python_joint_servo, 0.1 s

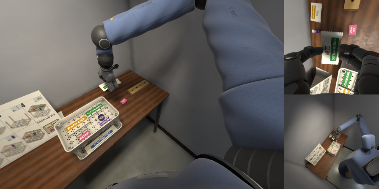R joints 113 20 -112 115 -61 -6 -27, 739 54 210, 33 14 -93, -80 -48 -35, 45, tips 0 -36 161, 15 31 160, -15 32 160. Torso joints 713. Base. Head -15 47. Camera 134 -26 709, 66 -18 -73, -27 -96 0
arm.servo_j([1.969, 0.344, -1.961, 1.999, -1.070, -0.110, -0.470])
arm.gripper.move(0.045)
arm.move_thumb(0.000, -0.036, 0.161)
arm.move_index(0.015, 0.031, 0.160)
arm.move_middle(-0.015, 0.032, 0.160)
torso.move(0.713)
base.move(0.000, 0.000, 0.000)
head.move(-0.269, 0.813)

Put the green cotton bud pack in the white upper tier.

arm.servo_j([1.975, 0.298, -1.925, 2.055, -1.084, -0.094, -0.359])
arm.gripper.move(0.030)
arm.move_thumb(0.000, -0.033, 0.160)
arm.move_index(0.015, 0.029, 0.159)
arm.move_middle(-0.015, 0.030, 0.159)
torso.move(0.714)
head.move(-0.268, 0.814)
